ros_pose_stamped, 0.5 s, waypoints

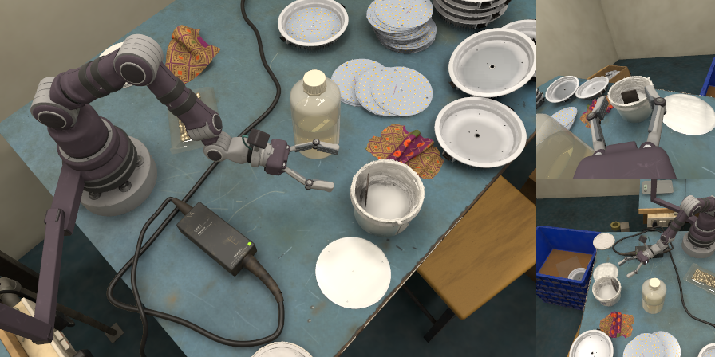R 436 -80 901, 97 -18 -16, -18 -98 -1, 60. Camera 413 -484 1565, -10 50 -86, 99 1 -11
pose: {position: {x: 0.4359, y: -0.0795, z: 0.9011}, orientation: {x: 0.758, y: -0.072, z: 0.646, w: 0.056}}
gripper: {position: 0.0598}

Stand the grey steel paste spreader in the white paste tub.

pose: {position: {x: 0.4126, y: -0.0755, z: 0.9207}, orientation: {x: 0.755, y: -0.068, z: 0.649, w: 0.059}}
